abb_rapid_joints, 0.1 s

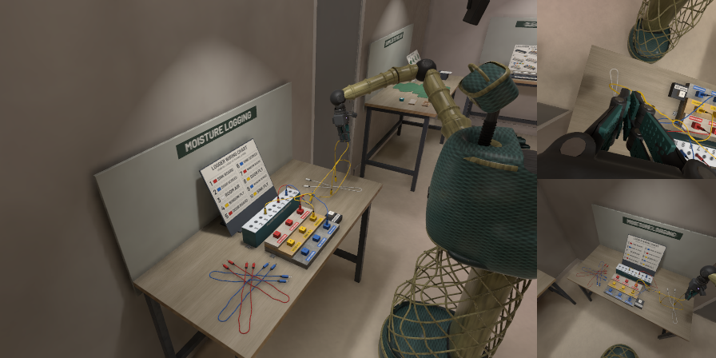R joints 142 50 37 105 -51 -85 46, 651 -339 346, -24 6 -97, 19 98 1, 3. Torso joints 728. Base. Camera 300 1427 1166, 37 -77 -52, -91 -40 -5
MoveAbsJ [142.0,49.9,37.3,105.1,-50.7,-84.6,45.7], vmax, fine, tool0;
g_MoveTo 3.0;
Set_torso [728.1];
Set_base [0.0,0.0,0.0];

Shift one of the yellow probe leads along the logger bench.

MoveAbsJ [142.7,48.8,37.4,102.2,-49.7,-86.5,44.1], vmax, fine, tool0;
g_MoveTo 0.0;
